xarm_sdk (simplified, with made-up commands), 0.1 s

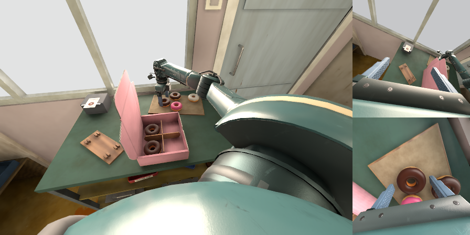R 586 -423 45, -1 -1 -100, 49 -87 0, 92. L 453 139 450, 70 -45 -55, -44 -88 16, 110. Base. Head -44 44. Camera 89 -57 478, 52 -50 -69, -69 -73 0
right.set_servo_cartesian([585.7, -423.4, 45.2, -180.0, 0.9, 29.3])
right.set_gripper_position(709)
left.set_servo_cartesian([453.0, 139.5, 450.4, 163.9, -55.3, -13.4])
left.set_gripper_position(850)
base.move(0.0, 0.0, 0.0)
head.move(-43.5, 43.8)

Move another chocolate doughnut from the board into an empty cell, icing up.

right.set_servo_cartesian([584.9, -422.7, 26.2, -180.0, 0.9, 29.4])
left.set_servo_cartesian([452.9, 139.4, 450.5, 163.9, -55.4, -13.4])
base.move(0.0, 0.2, 0.0)
